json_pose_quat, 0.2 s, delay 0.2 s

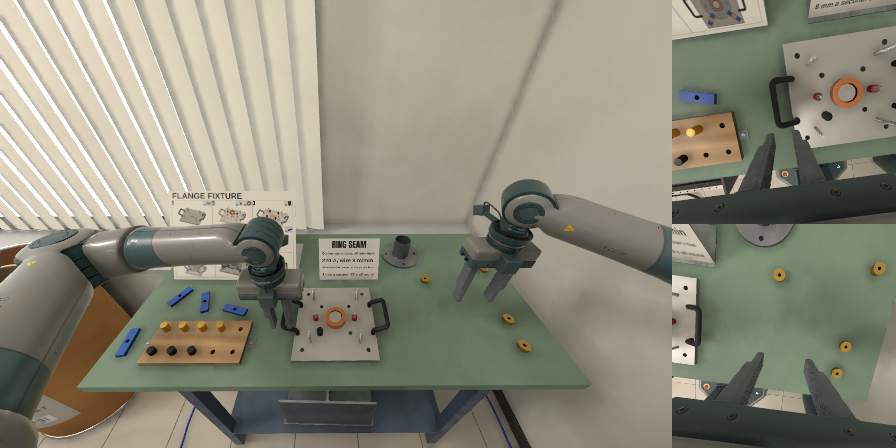R 488 -338 297, 0 0 -100, 0 -100 0, 66. L 452 133 240, 1 0 -100, 0 -100 0, 28. Base. Head 0 35. Camera 143 -1 758, 81 0 -58, 0 -100 0
{"right": {"position": [0.488, -0.338, 0.297], "rotation": [0.002, -1.000, 0.000, 0.000], "gripper": 0.066}, "left": {"position": [0.452, 0.133, 0.240], "rotation": [0.002, 1.000, 0.001, 0.003], "gripper": 0.028}, "base": [0.000, 0.000, 0.000], "head": [0.000, 0.619]}

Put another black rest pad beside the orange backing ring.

{"right": {"rotation": [0.001, -1.000, 0.000, -0.001]}, "left": {"position": [0.434, 0.246, 0.240], "rotation": [0.002, 1.000, 0.001, 0.002], "gripper": 0.034}}
